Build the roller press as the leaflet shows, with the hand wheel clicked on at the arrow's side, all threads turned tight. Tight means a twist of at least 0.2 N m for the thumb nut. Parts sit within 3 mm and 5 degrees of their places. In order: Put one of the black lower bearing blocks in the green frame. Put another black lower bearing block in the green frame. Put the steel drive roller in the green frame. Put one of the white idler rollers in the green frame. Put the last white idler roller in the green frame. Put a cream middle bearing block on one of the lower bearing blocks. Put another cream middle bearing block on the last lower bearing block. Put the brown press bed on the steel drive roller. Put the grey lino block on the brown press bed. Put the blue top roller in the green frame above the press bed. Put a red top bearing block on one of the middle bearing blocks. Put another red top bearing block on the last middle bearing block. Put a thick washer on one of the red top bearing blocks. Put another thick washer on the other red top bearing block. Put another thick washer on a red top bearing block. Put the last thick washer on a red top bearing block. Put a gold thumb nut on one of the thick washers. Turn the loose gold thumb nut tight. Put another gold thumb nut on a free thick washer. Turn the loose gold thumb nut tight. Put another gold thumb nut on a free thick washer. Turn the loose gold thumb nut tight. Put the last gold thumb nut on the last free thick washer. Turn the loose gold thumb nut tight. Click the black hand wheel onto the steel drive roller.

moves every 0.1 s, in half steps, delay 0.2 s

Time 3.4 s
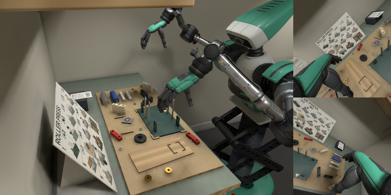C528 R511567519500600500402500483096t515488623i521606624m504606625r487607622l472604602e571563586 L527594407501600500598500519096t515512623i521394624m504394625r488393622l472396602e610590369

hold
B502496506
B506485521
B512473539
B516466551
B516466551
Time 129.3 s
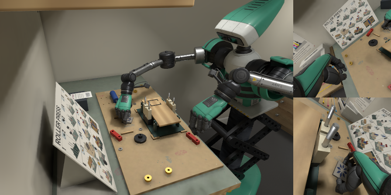C528 R476650465500600501481501402031t515514612i516575613m506544569r490540561l479540555e533596550 L546608388500600500594500535004t515462625i524444625m506443625r490460566l479461560e651573375

Rt501508499i501498499m500500497r500501497l500500498
Rm500500497l500501498
Ri501497499m500500497
Rt500507499m500501498r499501499l500501499
hold
R500500496
R501490497i500497499m500501499r500501499l500501499
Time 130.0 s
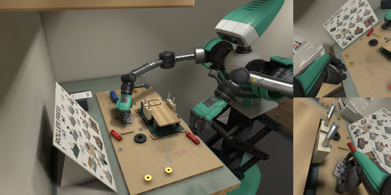C528 R476651465500600501481501402030t515515611i516575612m506544563r490541557l479541552e533596550 L546608388500600500594500535004t515462625i524444625m506443625r490460566l479461560e651573375

R499480498
R500470500
R500468500t501505499i500495498r500502499
R500468500
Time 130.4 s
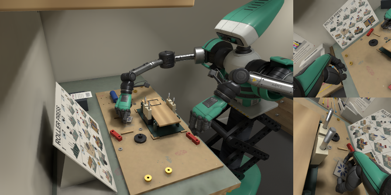C528 R476648464500600501481501402030t515516611i516577612m506545562r490542556l478542551e533595550 L546608388500600500594500535004t515462625i524444625m506443625r490460566l479461560e651573375

R500456500
R500426500
R503396503500502500500e499450507
R511380506500508500500e500440515
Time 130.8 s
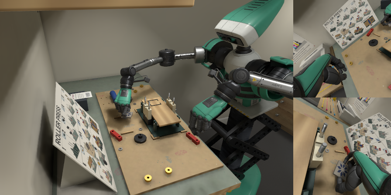C528 R476640464500600501481501402030t515516611i516577611m506545562r490543556l478542551e533593551 L546608388500600500594500535004t515462625i524444625m506443625r490460566l479461560e651573375

R525390513500518500500e501444532
R539420520500532500500e506454556
R550452526500542500500
R555472527499546498500
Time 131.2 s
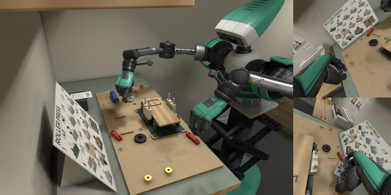C528 R479618466499600501472500404030t515516611i516577611m506545562r490543556l478542551e533582554 L546608388500600500594500535004t515462625i524444625m506443625r490460566l479461560e651573375

R555484527499548498500
R555488527499548498500
R555488527500548500500
R555488527502548499500
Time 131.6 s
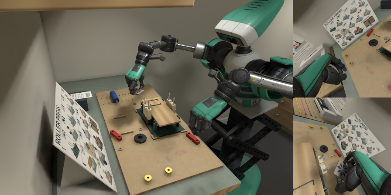C528 R490612472499600500442499418030t515516611i516577611m506545562r490543556l478542551e535575568 L546608388500600500594500535004t515462625i524444625m506443625r490460566l479461560e651573375

R555490527501546497500e513472521
R555488527499546498500
R553500527500546500500
R550530525502544499500
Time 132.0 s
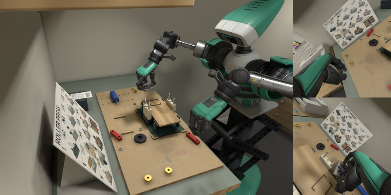C528 R501610477499600500419499442030t515516611i516577611m506545562r490543556l478542551e538571575 L546608388500600500594500535004t515462625i524444625m506443625r490460566l479461560e651573375

R538564518501534497500
R521594508501520497500
R508596503e491530495
R503568501
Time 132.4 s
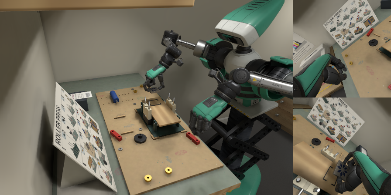C528 R509615482498600500406498465030t515516611i516577611m506545562r490543556l478542551e539570576 L546608388500600500594500535004t515462625i524444625m506443625r490460566l479461560e651573375

R502532499t499505498i501495499
hold
R500502500
hold
